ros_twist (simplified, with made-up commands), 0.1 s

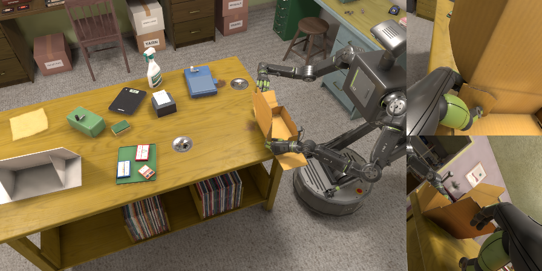R 494 -296 808, 36 73 -58, 7 60 80, 58, tips 15 10 124, 23 83 126, 6 83 125, -9 40 66, -21 39 59. L 571 40 791, 17 -85 -50, -98 -19 -1, 3, tips 15 -38 123, 23 -56 124, 5 -56 124, -11 -43 56, -22 -41 51. Base. Camera 1103 1046 2125, -11 -64 -76, -98 20 -3

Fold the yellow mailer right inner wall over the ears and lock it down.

right_twist: {linear: {x: 0.007, y: 0.097, z: 0.062}, angular: {x: -0.07, y: -0.03, z: 0.07}}
right_gripper: {position: 0.058}
right_thumb: {thumb_x: 0.000, thumb_y: 0.000, thumb_z: 0.000}
right_index: {index_x: 0.000, index_y: 0.000, index_z: 0.000}
right_middle: {middle_x: 0.000, middle_y: 0.000, middle_z: 0.000}
right_ring: {ring_x: 0.000, ring_y: 0.000, ring_z: 0.000}
right_little: {little_x: 0.000, little_y: 0.000, little_z: 0.000}
left_twist: {linear: {x: 0.000, y: 0.000, z: 0.000}, angular: {x: 0.00, y: 0.00, z: 0.00}}
left_gripper: {position: 0.000}
left_thumb: {thumb_x: 0.000, thumb_y: 0.000, thumb_z: 0.000}
left_index: {index_x: 0.000, index_y: 0.000, index_z: 0.000}
left_middle: {middle_x: 0.000, middle_y: 0.000, middle_z: 0.000}
left_ring: {ring_x: 0.000, ring_y: 0.000, ring_z: 0.000}
left_little: {little_x: 0.000, little_y: 0.000, little_z: 0.000}
cmd_vel: {linear: {x: 0.000, y: 0.000}, angular: {z: 0.00}}
